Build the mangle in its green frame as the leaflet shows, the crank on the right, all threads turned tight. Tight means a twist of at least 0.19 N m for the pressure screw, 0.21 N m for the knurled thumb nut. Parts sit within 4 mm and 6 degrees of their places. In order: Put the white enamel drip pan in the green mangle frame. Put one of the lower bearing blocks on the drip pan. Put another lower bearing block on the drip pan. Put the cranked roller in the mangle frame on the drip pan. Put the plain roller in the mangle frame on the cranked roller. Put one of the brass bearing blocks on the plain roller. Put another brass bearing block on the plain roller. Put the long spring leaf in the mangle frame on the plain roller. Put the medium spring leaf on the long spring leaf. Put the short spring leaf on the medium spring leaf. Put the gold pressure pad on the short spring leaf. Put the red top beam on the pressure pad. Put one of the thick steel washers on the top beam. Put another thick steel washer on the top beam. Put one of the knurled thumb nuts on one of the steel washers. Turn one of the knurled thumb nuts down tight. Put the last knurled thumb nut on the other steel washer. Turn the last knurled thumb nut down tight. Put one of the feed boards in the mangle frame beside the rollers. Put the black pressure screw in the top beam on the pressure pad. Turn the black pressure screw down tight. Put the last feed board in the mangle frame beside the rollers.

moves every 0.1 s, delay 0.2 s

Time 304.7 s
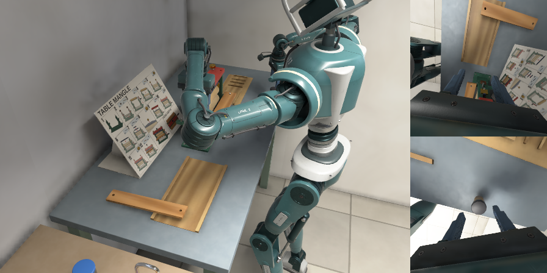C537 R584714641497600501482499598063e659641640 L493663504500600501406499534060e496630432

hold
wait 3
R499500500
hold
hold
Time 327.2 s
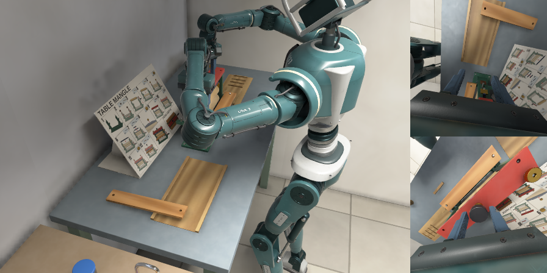C537 R501669577497600501430499428048e565625618 L493663504500600501406499534060e496629432

R500500500500445500500
R500500500500452500500
R500500500500472500500
hold
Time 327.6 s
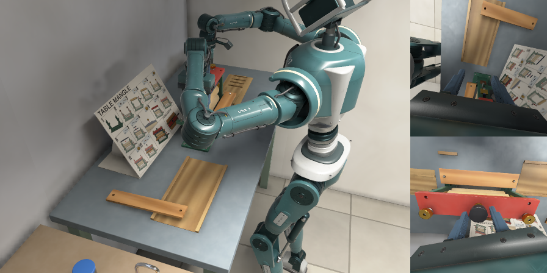C537 R501669577497600500506500400048e565626618 L493663504500600501406499534060e496629432

hold
hold
hold
R500501500
R500502500
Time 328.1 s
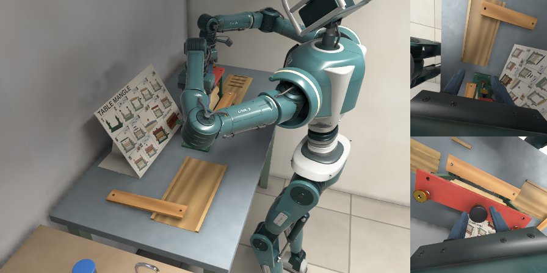C537 R501669577497600500530500405048e565627618 L493663504500600501406499534060e496629432

hold
hold
R500500500500500500478
hold
hold
